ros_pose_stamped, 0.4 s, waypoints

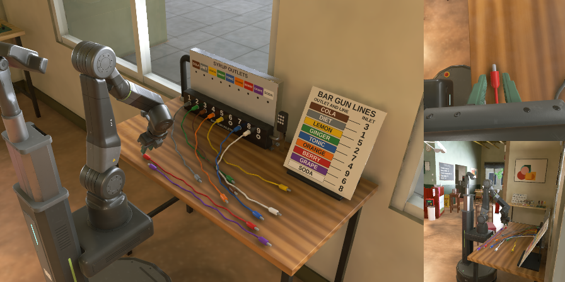R 335 104 53, 0 50 -86, 100 0 0, 27. Base. Camera -513 -1095 1061, 59 58 -56, 70 -72 0
pose: {position: {x: 0.3346, y: 0.1042, z: 0.0534}, orientation: {x: -0.684, y: -0.681, z: -0.184, w: 0.185}}
gripper: {position: 0.0270}
base: {forward: 0.0000, left: 0.0000, turn_left: 0.000}

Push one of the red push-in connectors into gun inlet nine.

pose: {position: {x: 0.3340, y: 0.1060, z: 0.0205}, orientation: {x: -0.684, y: -0.681, z: -0.184, w: 0.184}}
